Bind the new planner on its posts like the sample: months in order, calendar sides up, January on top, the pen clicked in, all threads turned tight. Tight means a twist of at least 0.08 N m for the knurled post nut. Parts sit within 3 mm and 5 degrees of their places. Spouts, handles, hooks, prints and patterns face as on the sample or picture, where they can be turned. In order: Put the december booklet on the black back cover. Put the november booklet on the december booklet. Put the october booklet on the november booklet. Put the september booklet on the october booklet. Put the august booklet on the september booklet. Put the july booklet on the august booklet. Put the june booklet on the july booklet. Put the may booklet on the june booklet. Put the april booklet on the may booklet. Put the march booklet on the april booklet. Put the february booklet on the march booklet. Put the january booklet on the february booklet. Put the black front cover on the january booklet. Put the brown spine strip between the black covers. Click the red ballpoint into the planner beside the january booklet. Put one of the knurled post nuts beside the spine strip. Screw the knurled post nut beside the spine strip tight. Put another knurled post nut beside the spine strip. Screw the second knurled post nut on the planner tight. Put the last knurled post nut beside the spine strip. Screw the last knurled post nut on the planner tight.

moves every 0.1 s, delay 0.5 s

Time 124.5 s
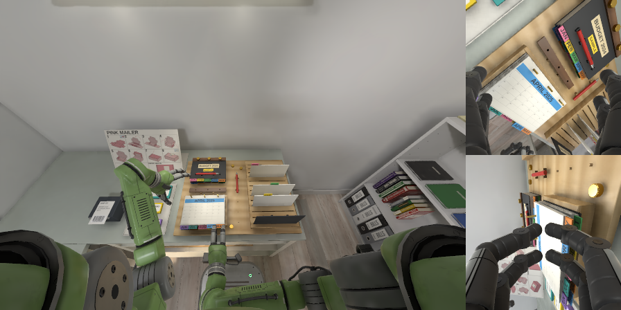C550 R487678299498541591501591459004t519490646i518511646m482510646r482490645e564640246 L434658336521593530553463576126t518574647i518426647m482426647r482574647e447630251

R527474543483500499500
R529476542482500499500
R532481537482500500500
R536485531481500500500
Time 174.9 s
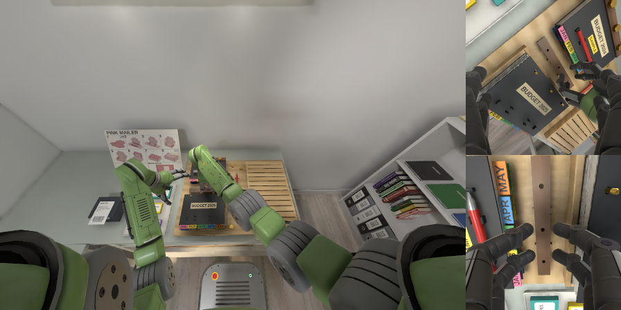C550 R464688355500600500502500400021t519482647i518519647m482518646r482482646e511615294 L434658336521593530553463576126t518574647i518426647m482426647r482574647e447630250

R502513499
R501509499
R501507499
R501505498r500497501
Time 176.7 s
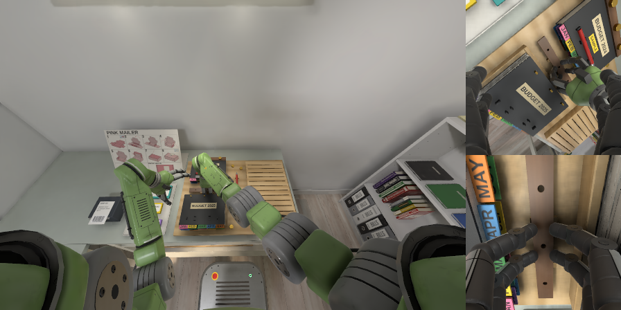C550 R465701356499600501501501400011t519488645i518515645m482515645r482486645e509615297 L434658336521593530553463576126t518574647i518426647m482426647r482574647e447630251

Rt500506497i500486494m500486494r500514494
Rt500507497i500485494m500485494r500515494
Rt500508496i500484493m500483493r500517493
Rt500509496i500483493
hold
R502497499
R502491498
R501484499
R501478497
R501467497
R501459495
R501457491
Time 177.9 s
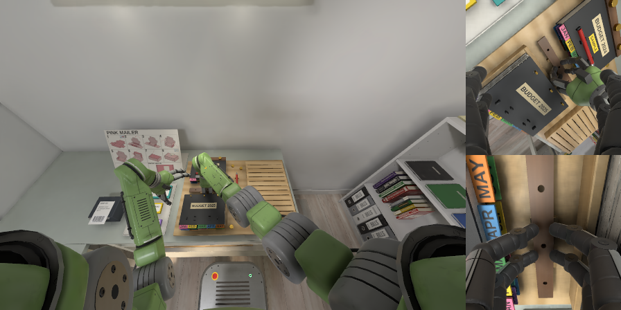C550 R465701355500600500501500400010t519488645i518514645m482515646r482485646e510615296 L434658336521593530553463576126t518574647i518426647m482426647r482574647e447630251

R501461486
R501474477
R501488469
R501498467
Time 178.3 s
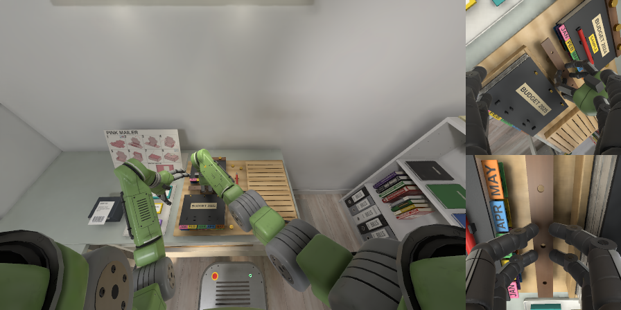C550 R465690355499600501501501400010t519488645i518514645m482514646r482485646e512617293 L434658336521593530553463576126t518574647i518426647m482426647r482574647e447630250

R500502472
R500507482
R500510492
R500508498
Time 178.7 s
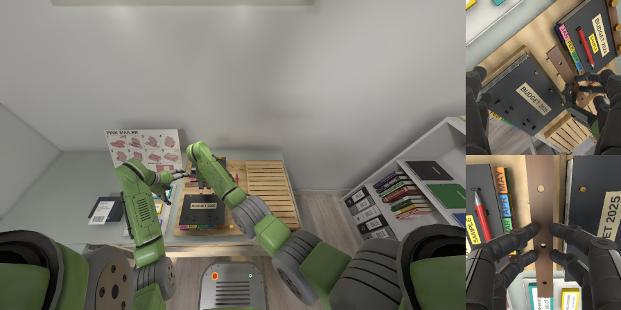C550 R465676348499600501501501400010t519488645i518514645m482514646r482485646e515619286 L434658336521593530553463576126t518574647i518426647m482426647r482574647e447630250

hold
hold
hold
hold
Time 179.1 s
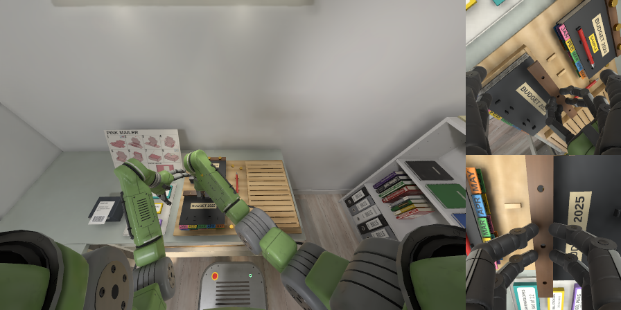C550 R465678339500600501501501400010t519488645i518514645m482514646r482485646e516623281 L434658336521593530553463576126t518574647i518426647m482426647r482574647e447630251

hold
R501501499
R501503499500500501500
R500504499
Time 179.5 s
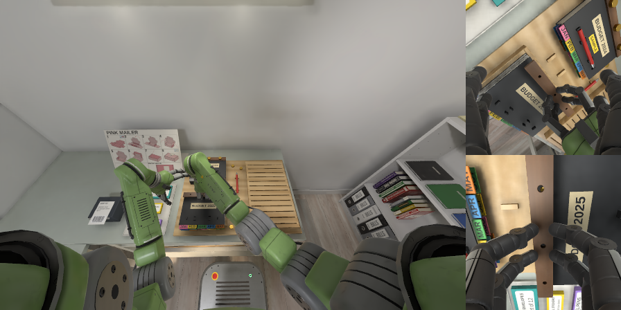C550 R465680338500600500501500400010t519488645i518514645m482514646r482485646e516623280 L434658336521593530553463576126t518574647i518426647m482426647r482574647e447630250

R501505499
R501505498
R501505498
hold
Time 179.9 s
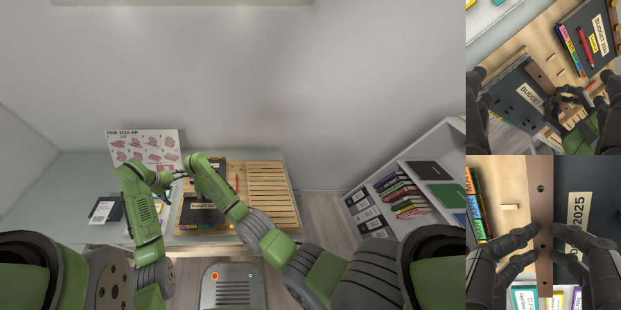C550 R464680338500600500501500400010t519488645i518514645m482514646r482485646e516623281 L434658336521593530553463576126t518574647i518426647m482426647r482574647e447630251

hold
hold
R501501500 L493496499
R501504499t500509496i500484493 L484493499
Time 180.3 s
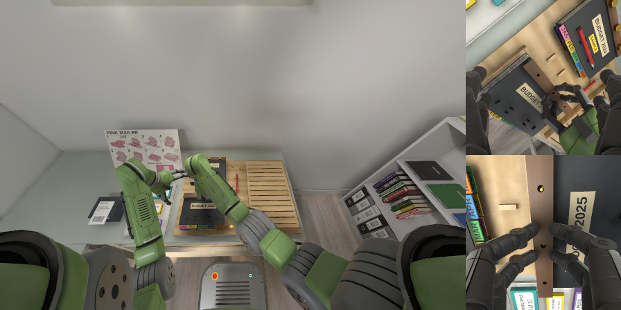C550 R464682338499600500501500400010t519488645i518514645m482514646r482485646e517624280 L434658336521593530553463576126t518574647i518426647m482426647r482574647e447630251

R501504499500500499500t500505497i500489495m500489495r500512495 L478492499
R501503499t500497500i500499499m500499499r500502499 L477492500
Rt500492501i500506501m500506501r500495501 L478491500
R501498499t500491502i500508502m500507501r500494501 L479491500
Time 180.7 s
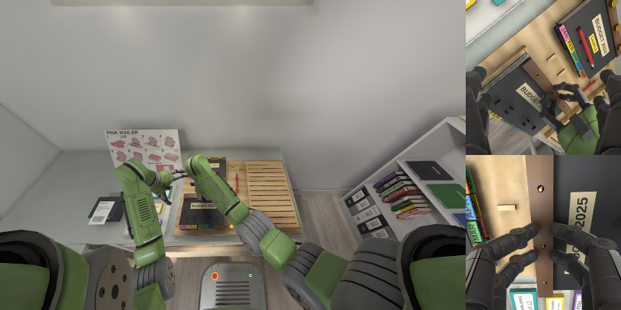C550 R464683338499600500501500400010t519488645i518514645m482514646r482485646e517624280 L434658336521593530553463576126t518574647i518426647m482426647r482574647e447630251

R501491499m500508502r500493501 L478491499
R502484499t500501501i500501501m500501501r500499501 L477491499
R503478500500498500500t500504499i500494498m500494498r500507498 L478491499
R505476502500494500500t500502500i500497500m500497500r500502500 L478491499
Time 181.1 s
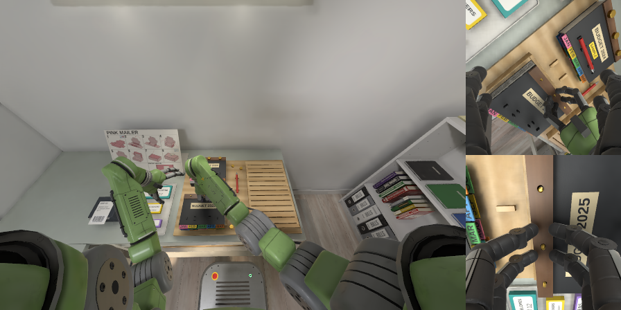C550 R464685338500600500501500400011t519487645i518514645m482514645r482485646e516624281 L426655336521593531553463576126t518574647i518426647m482426647r482574647e445628254

R512483507500487500500t500503499i500495499m500494499r500505499e503489505 L478491500e493496506
R519494513500479500500t500500501i500501501m500501501r500498501 L478491500
R525500517500473500500 L480491500
R527502518500470499500 L484493499
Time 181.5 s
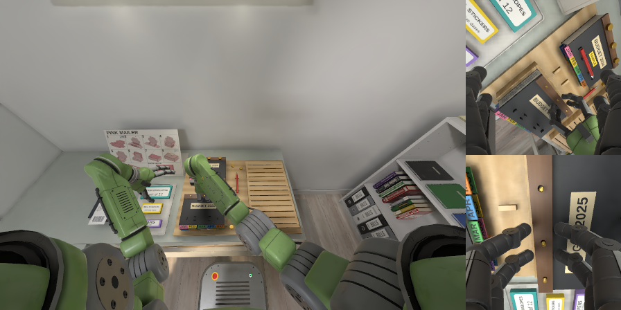C550 R465680338500600500501500400024t519480647i518520647m482521647r482480647e516623281 L415651336521593530553463576126t518574647i518426647m482426647r482574647e440625258

R527500519500469499500 L491495499
R527500519500469500500
R528500519501469500500
R528501518501469500500
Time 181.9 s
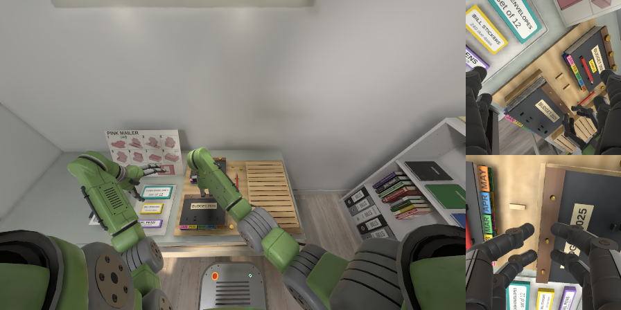C550 R470676342499600500524500403018t519483646i518516646m482516646r482484646e519621283 L406649336521593531553463576126t518574647i518426647m482426647r482574647e435623262

R528500519500469500500
R527500519500469500500
R527501519501468500500
R527502518501469500500
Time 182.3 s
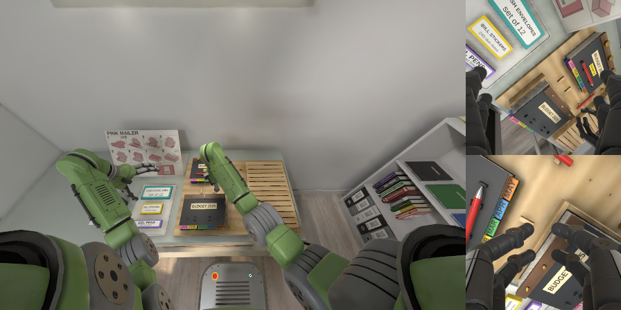C550 R480677350500600500559500420019t519482647i518517647m482517647r482482647e522619285 L402648336521593530553463576126t518574647i518426647m482426647r482574647e434621263

R526502517500471500500
R524504516500474500500
R519514512501483500500
R513524507501492500500
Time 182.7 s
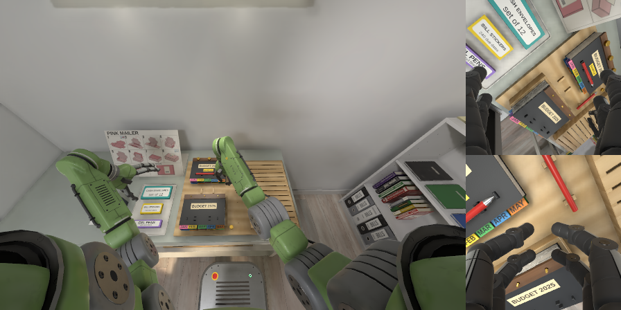C550 R491677358500600499588500453019t519482647i518517647m482517647r482482647e526617289 L402648336521593530553463576126t518574647i518426647m482426647r482574647e433621263

R509525503
R506519501501499500500
R503510500
R502503499
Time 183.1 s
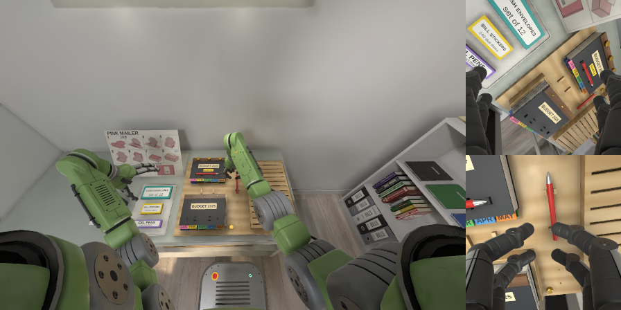C550 R502679367499600500600500497019t519482647i518517647m482517647r482482647e530615295 L402648336521593530553463576126t518574647i518426647m482426647r482574647e433621263

hold
hold
hold
hold
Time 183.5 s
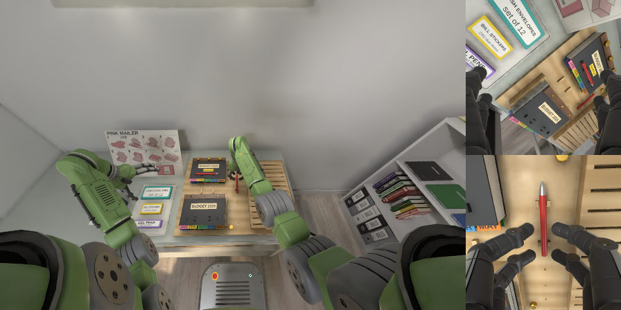C550 R505689368500600500600500502019t519482647i518517647m482517647r482482647e531617295 L402648336521593530553463576126t518574647i518426647m482426647r482574647e433621263

hold
hold
L502499499
hold
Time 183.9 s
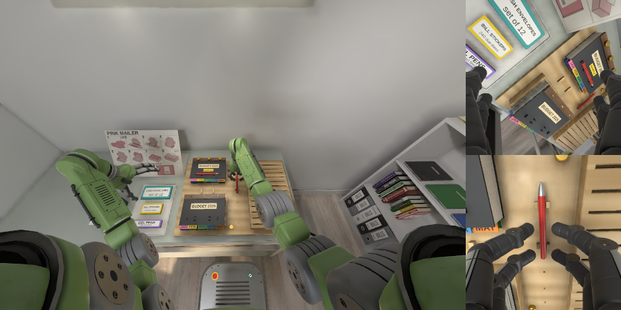C550 R506689368500600500600500502019t519482647i518517647m482517647r482482647e531617295 L402648336521593530553463576126t518574647i518426647m482426647r482574647e433621263

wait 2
R500509499
R500519499
R500523498499500500500
R500522499
R500518499
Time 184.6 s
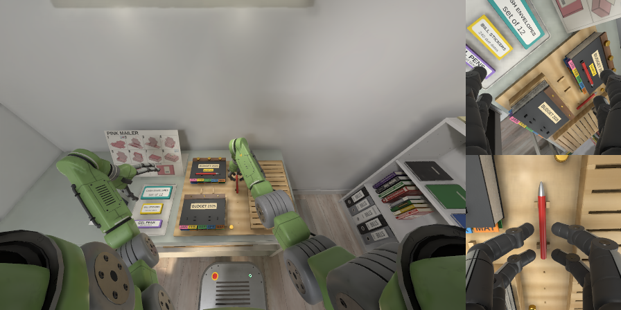C550 R506689368500600500600500502019t519482647i518517647m482517647r482482647e531617295 L402648336521593530553463576126t518574647i518426647m482426647r482574647e433622263

R501515498
R501511499501500500500
R501510499
R501505499
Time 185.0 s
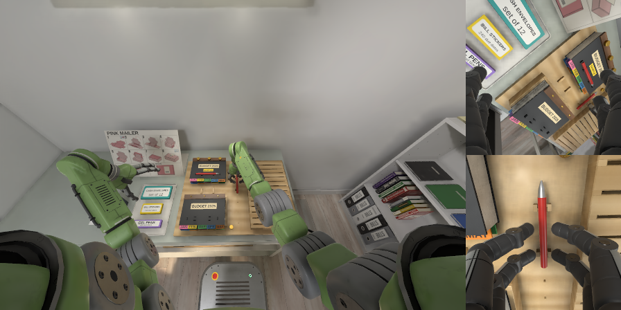C550 R505698368500600499600500502019t519482647i518517647m482517647r482482647e530618297 L402648336521593530553463576126t518574647i518426647m482426647r482574647e433622263

hold
R501499499
Rt500504500i500497500m500497500r500503500
Rt500506500i500495500m500495500r500505500
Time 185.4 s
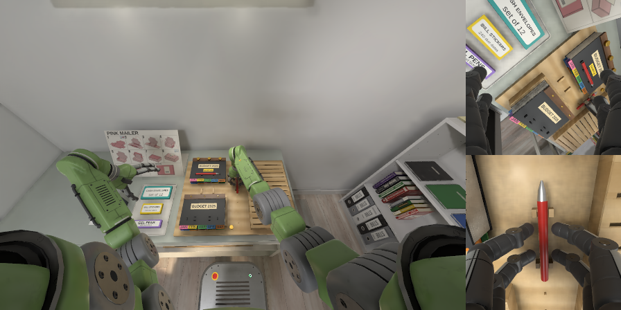C550 R505704368500600500600500502019t519482647i518517647m482517647r482482647e530619298 L402648336521593530553463576126t518574647i518426647m482426647r482574647e434622263

Rt500506500i500495500m500495500r500505500
Rt500506500i500495500m500495500r500505500
Rt500506500i500495500m500495500r500505500
Rt500501500i500499500m500497500r500506500
Rt500505497i500493497m500494497r500506497
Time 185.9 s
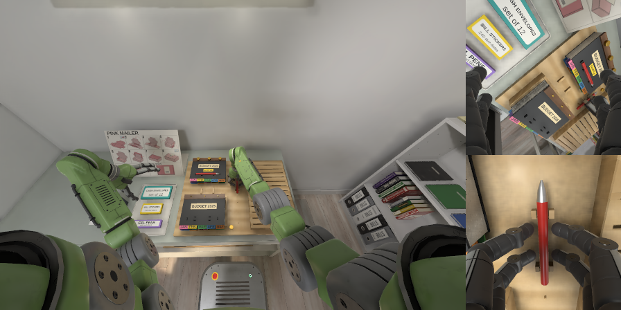C550 R505704368500600500600500502017t519484647i518516647m482517647r482483647e530619298 L402648336521593530553463576126t518574647i518426647m482426647r482574647e434622263

Rt500511494i500484492m500485493r500514493
Rt500517491i500476488m500477488r500521488
Rt500517492i500476488m500477488r500522489
hold
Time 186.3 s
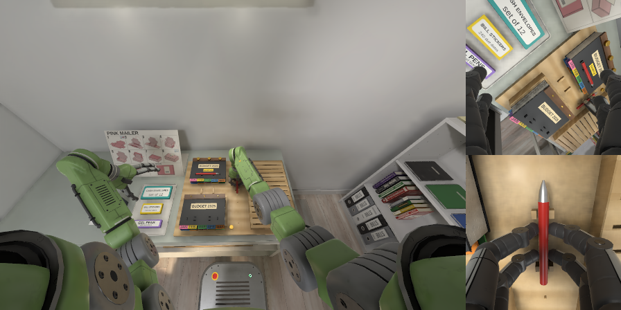C550 R505704368500600500600500502008t519489648i518513648m482513647r482487647e530619298 L402648336521593530553463576126t518574647i518426647m482426647r482574647e434622263

hold
R501489499
R501479498
R500472496500504500500
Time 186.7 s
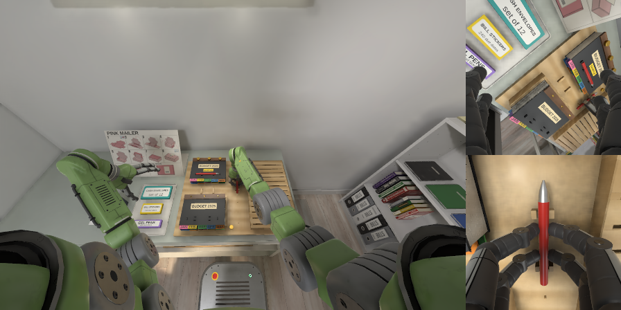C550 R505704368500600500600500502006t519490646i518512646m482511646r482489646e530619298 L402648336521593530553463576126t518574647i518426647m482426647r482574647e433622263

R499469492500508500500
R497461488500513500500
R495457483499518500500
R490459478499522500500
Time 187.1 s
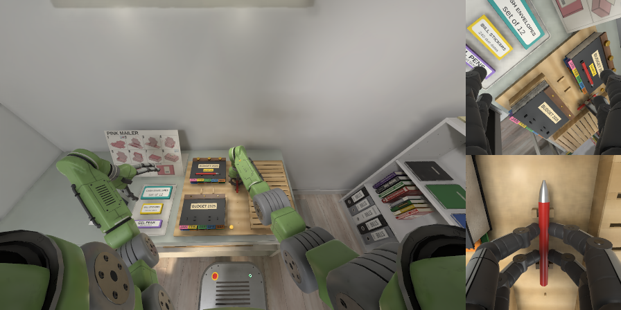C550 R505700368500600500600500502006t519490646i518512646m482511646r482489646e530619297 L402648336521593530553463576126t518574647i518426647m482426647r482574647e434622263

R485467473499525500500
R479481468499526500500
R474493465499526500500
R472500464499526499500
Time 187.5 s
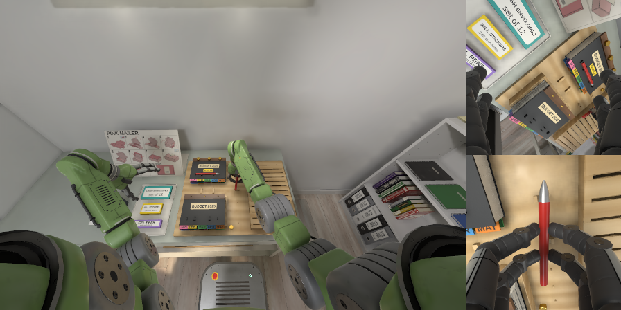C550 R504685364500600500599500484006t519490646i518512646m482511646r482489646e531619291 L402648336521593530553463576126t518574647i518426647m482426647r482574647e433622263

R472501464499526500500
R472502463499526500500
R472502463500526500500
R472502463500526500500
